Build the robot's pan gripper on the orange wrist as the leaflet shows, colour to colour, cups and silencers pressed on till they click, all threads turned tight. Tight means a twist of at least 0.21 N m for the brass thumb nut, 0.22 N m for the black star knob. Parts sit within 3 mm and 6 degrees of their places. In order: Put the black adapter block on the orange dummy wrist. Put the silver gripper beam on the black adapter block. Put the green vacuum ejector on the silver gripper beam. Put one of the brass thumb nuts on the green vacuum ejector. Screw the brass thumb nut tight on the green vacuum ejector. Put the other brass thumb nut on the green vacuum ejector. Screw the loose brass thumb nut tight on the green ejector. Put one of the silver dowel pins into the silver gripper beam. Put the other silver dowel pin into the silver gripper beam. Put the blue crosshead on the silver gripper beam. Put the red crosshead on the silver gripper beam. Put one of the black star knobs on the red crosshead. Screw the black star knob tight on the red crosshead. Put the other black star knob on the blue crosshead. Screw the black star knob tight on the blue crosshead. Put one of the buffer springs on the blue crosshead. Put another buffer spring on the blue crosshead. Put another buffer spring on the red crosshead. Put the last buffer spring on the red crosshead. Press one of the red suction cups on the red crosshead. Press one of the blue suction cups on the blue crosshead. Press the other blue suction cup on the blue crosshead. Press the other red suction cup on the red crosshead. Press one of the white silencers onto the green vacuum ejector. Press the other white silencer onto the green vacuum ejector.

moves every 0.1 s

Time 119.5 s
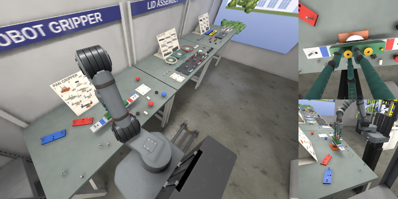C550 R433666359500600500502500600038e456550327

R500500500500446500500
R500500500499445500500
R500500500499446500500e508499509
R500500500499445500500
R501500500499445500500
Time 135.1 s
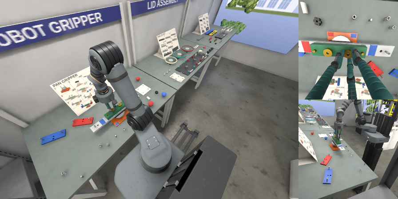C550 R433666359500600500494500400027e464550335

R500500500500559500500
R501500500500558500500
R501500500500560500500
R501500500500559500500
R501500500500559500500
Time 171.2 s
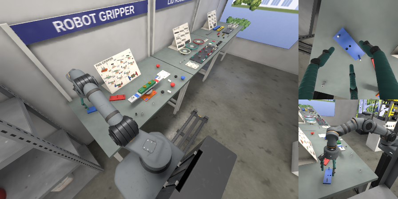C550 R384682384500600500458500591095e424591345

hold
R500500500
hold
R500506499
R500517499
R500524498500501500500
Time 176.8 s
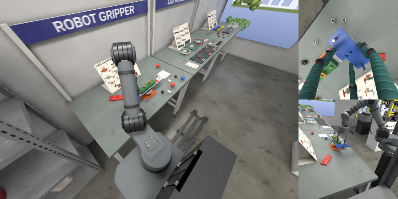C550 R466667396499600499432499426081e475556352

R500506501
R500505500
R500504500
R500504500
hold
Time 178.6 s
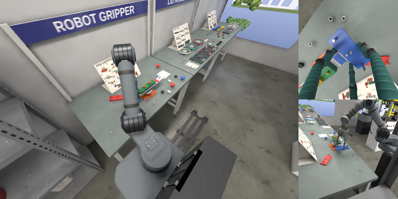C550 R466674397499600500432499426081e474559356

hold
hold
hold
hold
hold
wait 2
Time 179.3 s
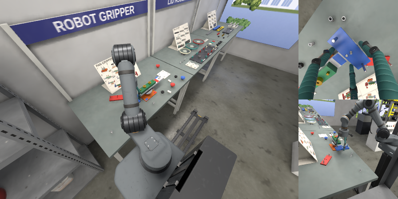C550 R466675397499600500432499426092e474560356

R498486501500501500503
R494473502500504500500
R489475504500517500500
R482484507500531500500
R475491510500539499500
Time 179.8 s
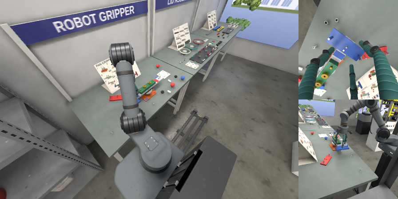C550 R462666398499600500420499440096e472557353

R471495511500541499500
R472499511500541500500
R476501510501541501500
R477502510501541501500
R476503509500540500500
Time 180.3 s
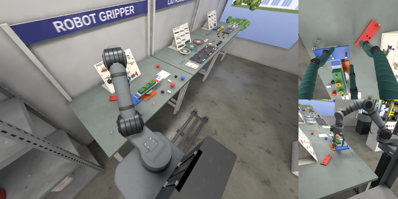C550 R448664404500600500401500514096e463564355

R475505510501540500500
R475507510501540500500
R478508509501540501500
R478511509501539501500
R479518510501535500500
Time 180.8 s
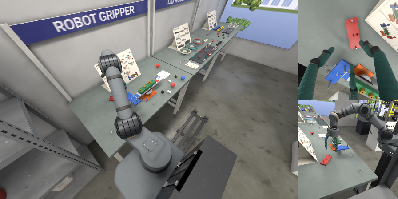C550 R434668410500600499444500583096e455574359

R478525509501530500500
R481527508501524501500
R486525505501518501500
R492519504501513500500
R495512503501508500500
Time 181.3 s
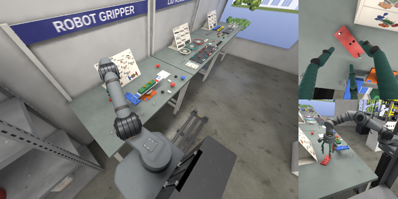C550 R425681413501600499484501599096e449587364

R497505502
R499501501501501501500
hold
hold
hold
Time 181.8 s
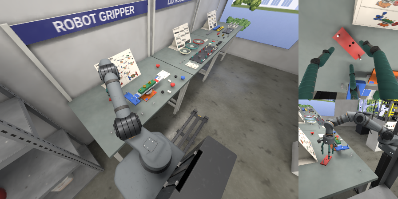C550 R425682414500600500487500599095e448587364

R499512499
R499523499
R499527499
R499523501500500500500
R500520500
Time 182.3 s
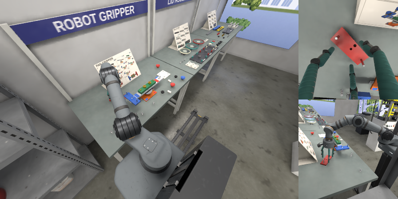C550 R424693413500600500487500599096e447594365

R500516500
R500509500
hold
hold
R500499501500500500475
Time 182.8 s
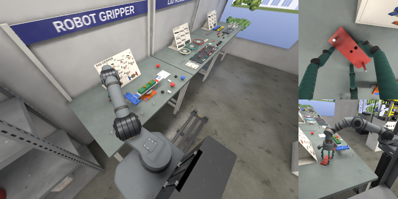C550 R424697413500600500487500599096e447596366

hold
R500500500
hold
hold
hold
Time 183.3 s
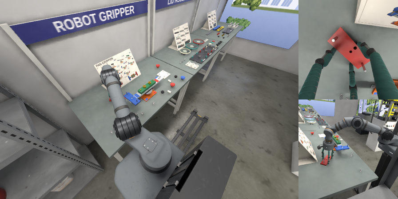C550 R424697413500600500487500599082e447596366

hold
hold
hold
hold
R502486500500498500500
R504471500500495500500
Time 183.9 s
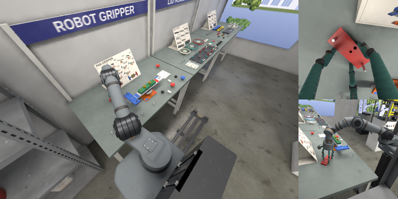C550 R425695413500600500486500599081e447595366

R510457499500488500500
R516450498500481500500
R521448498500477500500
R523451497499475499500
R525459497499471499500
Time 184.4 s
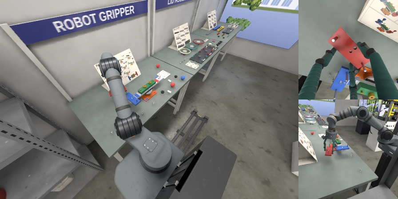C550 R433670412500600501452499588081e455576361

R527468496499465499500
R531476495499462499500
R533481496499461500500
R533487496499461500500
R531492496500461500500
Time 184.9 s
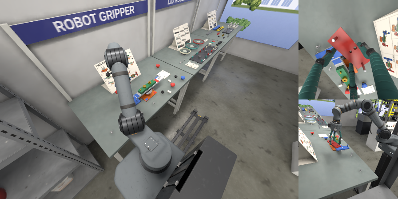C550 R449658410500600500406500535081e466564357

R530496496500461499500
R530499496499460499500
R532500496499460500500
R532501496499461500500e517494497
R530501495500463500500
